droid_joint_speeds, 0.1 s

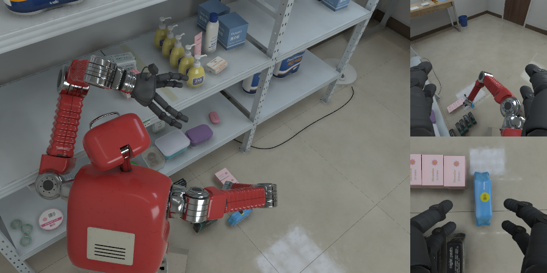R joints 81 55 -109 84 -149 47 24, 537 -462 179, 25 -30 -92, -70 -71 4, 72, tips 18 -44 147, 18 44 147, -18 43 147, -18 -44 147. L joints 159 -1 -32 94 96 -85 127, 273 -162 1167, 18 -88 -43, -98 -15 -11, 126, tips 18 74 147, 18 -74 147, -18 -74 147, -18 74 147. Torso joints 48. Camera -459 -259 1913, 64 1 -77, 12 -99 9

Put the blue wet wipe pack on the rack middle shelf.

[-0.32, -0.33, 0.04, -0.80, 0.00, -0.48, -0.04, 0.43, 0.000, 0.000, 0.000, 0.000, 0.000, 0.000, 0.000, 0.000, 0.000, 0.000, 0.000, 0.000, 0.00, 0.00, 0.00, 0.00, 0.00, 0.00, 0.00, 0.00, 0.000, 0.000, 0.000, 0.000, 0.000, 0.000, 0.000, 0.000, 0.000, 0.000, 0.000, 0.000, 0.000]
